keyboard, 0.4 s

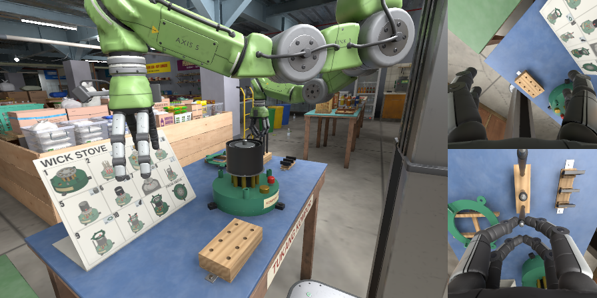R 175 258 1134, 0 100 0, 83 0 -55, 6, tips 18 -11 146, 18 11 146, -18 6 146, -18 -5 146. L -161 128 399, 0 100 0, -20 0 98, 126, tips 18 83 141, 18 -82 142, -18 -82 142, -18 83 142. Base. Camera 1186, -1 28 96, 100 4 0

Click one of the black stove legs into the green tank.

R> a1 r31 s1 x6 thumb 0 2 -2 index 0 -2 -2 middle 0 -2 -2 ring 0 3 -1
